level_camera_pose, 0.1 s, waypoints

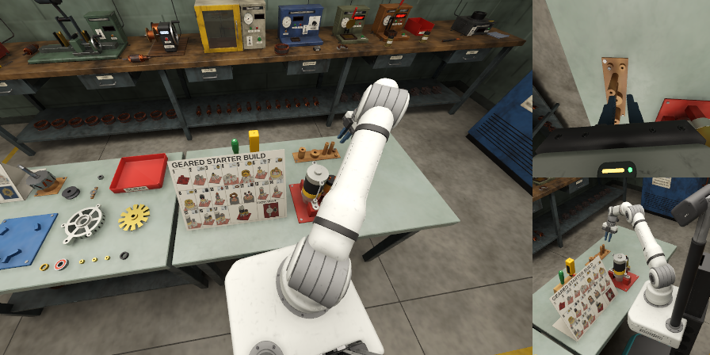R 365 649 724, -29 96 2, 24 9 -97, 20. Base. Head -15 53. Camera 782, 0 80 60, 100 0 0
R591662431471596502524509403020 B500500500 E500500

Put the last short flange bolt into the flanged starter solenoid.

R594675441469595500499500400020
